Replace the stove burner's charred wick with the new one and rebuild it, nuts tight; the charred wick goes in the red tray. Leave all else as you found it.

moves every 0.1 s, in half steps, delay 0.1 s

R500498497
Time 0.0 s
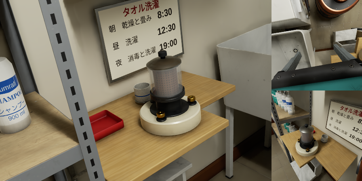C524 R639573493500600500424500436110

E492503
E471512
E440524
E407537
E379549
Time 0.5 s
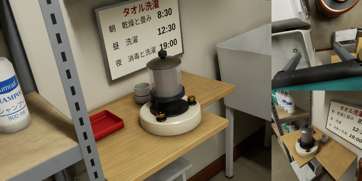C524 R639573493500600500424500436110

E359557
E348561
E349561
E361556
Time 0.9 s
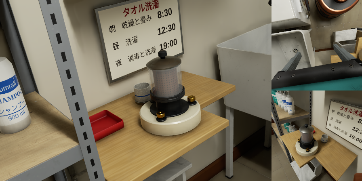C524 R639573493500600500424500436110

E383547
E413535
E448521
hold
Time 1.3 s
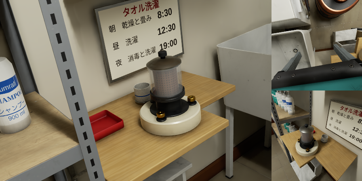C524 R639573493500600500424500436110

hold
hold
hold
hold
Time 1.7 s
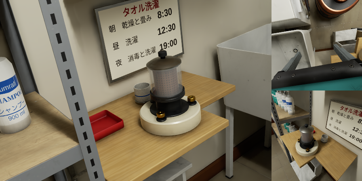C524 R639573493500600500424500436110

hold
R482494493502500501460
R461492491502500501460
R429490485503502503460
R405488480503502503469
R386486475503502503500
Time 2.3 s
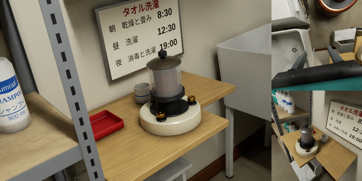C524 R634572492499600500423500436062

R375484472503502503500
R371484474505502504500
R369486473
R368486472505502504500
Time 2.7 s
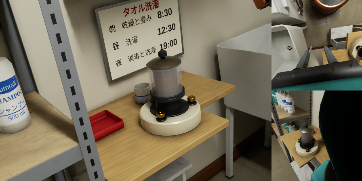C524 R613570488498600503423500437050

R368484472
R368484473503502505500
R368484473503502505500
R369484475503502505500
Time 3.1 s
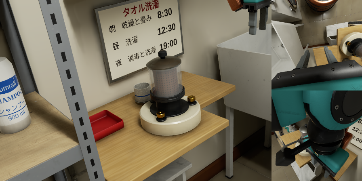C524 R590568484497600505422501438050

R369484472503502505500
R369484473503502505500
R369486473505502504500
R368484473505502504500
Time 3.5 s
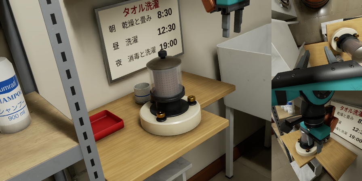C524 R568566480495600507421500438050

R368486474504502505500
R368484474504502505500
R368486475504502505500
R368488475
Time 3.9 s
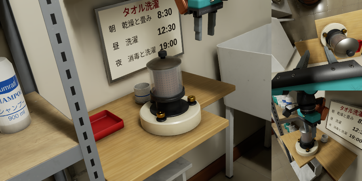C524 R545563476493599510420501439050

R369490474502502504500
R378494476502502504500
R394498478505502504500
R425504484
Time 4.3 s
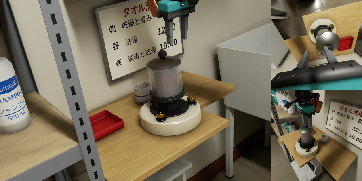C524 R523562471492599511420500440050

R453510490
R478508493
R492504497
hold
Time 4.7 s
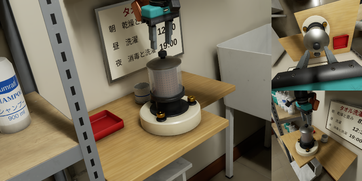C524 R512563470491599513419501441050

hold
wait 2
R503496500
R503494500
hold
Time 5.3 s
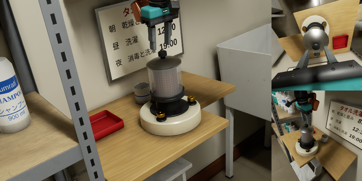C524 R512564469491599513419500441050

hold
hold
R505508496
R508518496
R507528498
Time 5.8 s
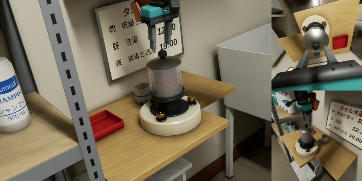C524 R512563469491599513419500441050

R504532498
R501530498
R501522498
R501512498
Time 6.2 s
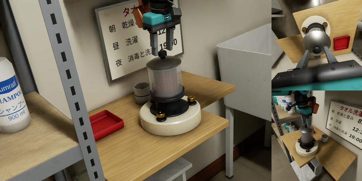C524 R512569469491599513419500441050

hold
R501500498
R503498500499500502466
hold
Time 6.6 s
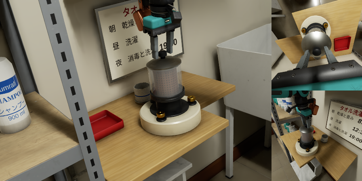C524 R512571469491599513419500441050

hold
R501498498
hold
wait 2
R506480499
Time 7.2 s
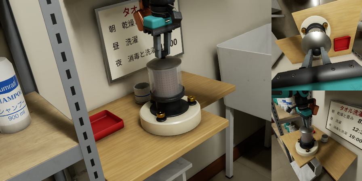C524 R512571469491599512419500441027

R516466499
R542462501
R572472503
R602484513
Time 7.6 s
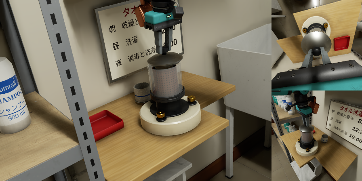C524 R515567469490599512419500441027

R621492524
R618498539
R603508553
R573532563
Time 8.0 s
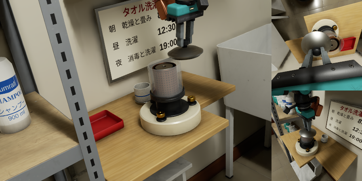C524 R533565473490599512419499441027

R547560567
R526588566
R513606567
R502616568
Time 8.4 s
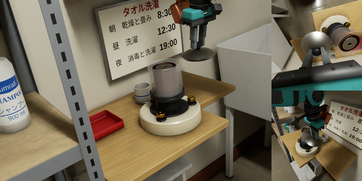C524 R543574484490599512419499441027

R492618568
R482616571
R478612571
R475608568
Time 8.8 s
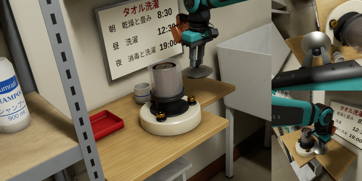C524 R542595497490599512419499441027

R475602561
R480584545
R488562526
R495534511
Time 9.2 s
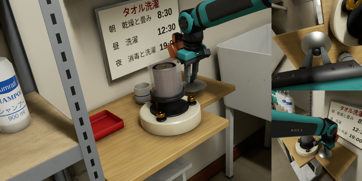C524 R538614508491599512419499441027

hold
hold
hold
hold
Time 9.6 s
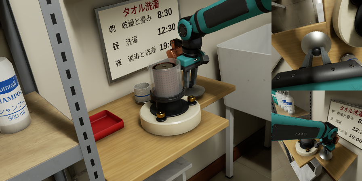C524 R537618509490599512419500441027

hold
hold
R500496497
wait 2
R500504497
R500512497
R500518497
R500516497
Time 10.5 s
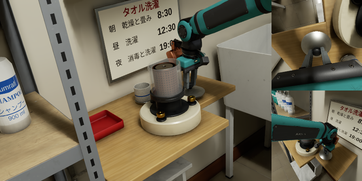C524 R537620509490599512419500441027

R501510498
R501504498500500500523
hold
hold
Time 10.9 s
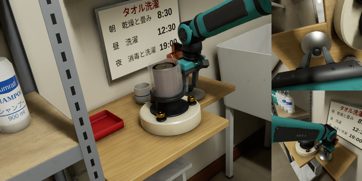C524 R537622509490599512419499441049

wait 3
R498478499
R501456496
R506424485
R512402469
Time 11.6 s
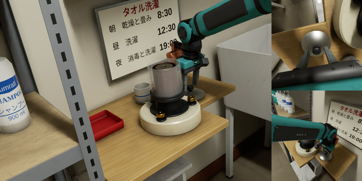C524 R537621509490599512419499441050

R521386451
R525380439503500500540
R525380432500500500540
R522380432500500500540
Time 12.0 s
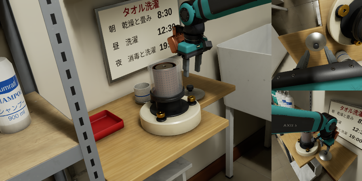C524 R539604504490599512419500441050

R518380434500500500531
R514384433
R504406426
R489432420
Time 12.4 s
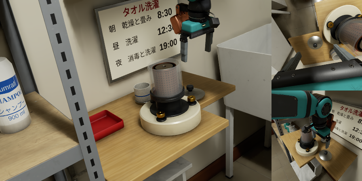C524 R543584493490599513419500441110

R462458413
R436478411
R407490424
R388496443
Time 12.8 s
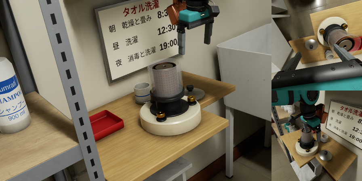C524 R538572477490599513419500441110

R382498465
R391500480
R419508488
R450516493
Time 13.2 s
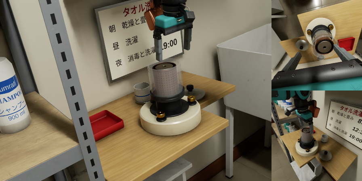C524 R521572470491599513419501441110

R478514496
hold
hold
hold
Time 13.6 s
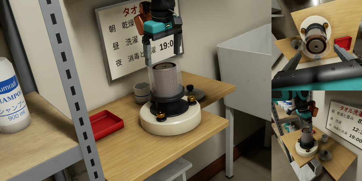C524 R512574469491599513419500441110

R501498498
hold
R506502492
R517506480
R522518474
R519534477
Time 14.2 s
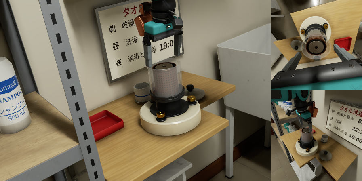C524 R512575468490599513419500441110

R509542492498500499500
R497538508
R487528518
R483518523
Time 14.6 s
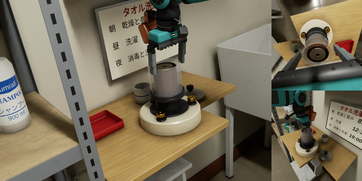C524 R515582466491599512419500441110

R487510518
hold
hold
hold
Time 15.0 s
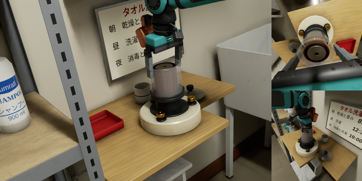C524 R512585469491599512419500441110

R503496500502500501486
hold
hold
hold
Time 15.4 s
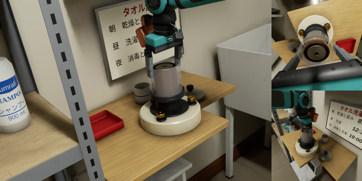C524 R512584469491599512419500441107

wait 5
R503496500
hold
hold
R503478500
R503456500
R501422498
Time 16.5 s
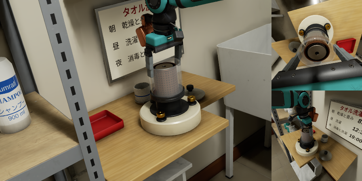C524 R512583469491599513419500441108

R501396498
R500380497
R496382495
R482406484
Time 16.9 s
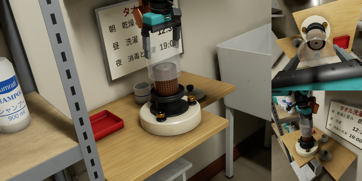C524 R512566469491599513419500441108

R460436470
R432466450
R410486437
R402500431
